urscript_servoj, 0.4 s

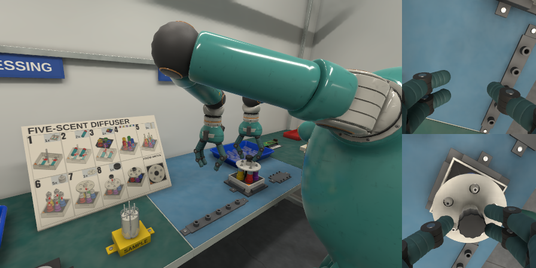R joints 101 25 -85 97 -83 80 61, 358 55 130, -5 -4 -100, -86 -51 6, 33, tips 0 -25 145, 12 24 146, -12 24 146. L joints 99 75 -99 121 -85 67 -101, 383 241 131, 0 0 -100, -96 -27 0, 39, tips 0 29 145, 12 -28 146, -12 -28 146. Torso joints 485. Base. Camera -100 679 436, 75 -60 -28, -62 -79 5
servoj([1.7659, 0.4301, -1.4870, 1.6894, -1.4500, 1.3911, 1.0604]) # right
rq_move(189) # right
set_thumb([0.000, -0.025, 0.145]) # right
set_index([0.012, 0.024, 0.146]) # right
set_middle([-0.012, 0.024, 0.146]) # right
servoj([1.7298, 1.3138, -1.7285, 2.1100, -1.4888, 1.1781, -1.7670]) # left
rq_move(176) # left
set_thumb([0.000, 0.029, 0.145]) # left
set_index([0.012, -0.028, 0.146]) # left
set_middle([-0.012, -0.028, 0.146]) # left
set_torso([0.485])
set_base([0.000, 0.000, 0.0000])

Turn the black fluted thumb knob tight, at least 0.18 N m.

servoj([1.7717, 0.4142, -1.4805, 1.7088, -1.4920, 1.4138, 0.2143]) # right
set_thumb([0.000, -0.026, 0.145]) # right
set_index([0.012, 0.025, 0.146]) # right
set_middle([-0.012, 0.025, 0.146]) # right
servoj([1.7323, 1.3161, -1.7274, 2.1124, -1.4887, 1.1791, -1.7659]) # left
